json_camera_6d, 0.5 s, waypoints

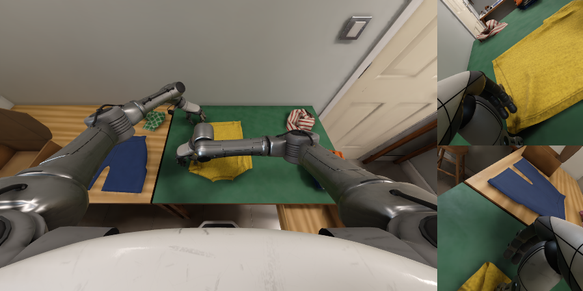R -147 88 730, 9 56 82, -99 1 10, 37, tips 14 24 134, 25 77 136, 6 77 135, -11 78 131. L -135 -140 890, 2 56 83, -100 9 -3, 37, tips 14 -24 134, 25 -77 135, 6 -77 135, -11 -78 131. Base. Head 0 56. Camera 1496, 0 -55 -83
{"right": {"position": [-0.147, 0.088, 0.730], "rotation": [-0.048, 0.827, -0.560, -0.995, 0.010, 0.101], "gripper": 0.037, "thumb": [0.014, 0.024, 0.134], "index": [0.025, 0.077, 0.136], "middle": [0.006, 0.077, 0.135], "ring": [-0.011, 0.078, 0.131]}, "left": {"position": [-0.135, -0.140, 0.890], "rotation": [0.095, 0.826, -0.556, -0.995, 0.093, -0.032], "gripper": 0.037, "thumb": [0.014, -0.024, 0.134], "index": [0.025, -0.077, 0.135], "middle": [0.006, -0.077, 0.135], "ring": [-0.011, -0.078, 0.131]}, "base": [0.000, 0.000, 0.000], "head": [0.002, 0.978]}

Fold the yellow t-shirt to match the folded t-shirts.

{"right": {"position": [-0.147, 0.098, 0.743], "rotation": [-0.039, 0.830, -0.556, -0.996, 0.015, 0.092], "gripper": 0.037, "thumb": [0.014, 0.024, 0.134], "index": [0.025, 0.077, 0.136], "middle": [0.006, 0.077, 0.135], "ring": [-0.011, 0.078, 0.132]}, "left": {"position": [-0.134, -0.134, 0.899], "rotation": [0.082, 0.831, -0.550, -0.996, 0.079, -0.030], "gripper": 0.037, "thumb": [0.014, -0.024, 0.134], "index": [0.025, -0.077, 0.135], "middle": [0.006, -0.077, 0.135], "ring": [-0.011, -0.077, 0.131]}, "base": [0.000, 0.000, 0.000], "head": [0.003, 0.978]}
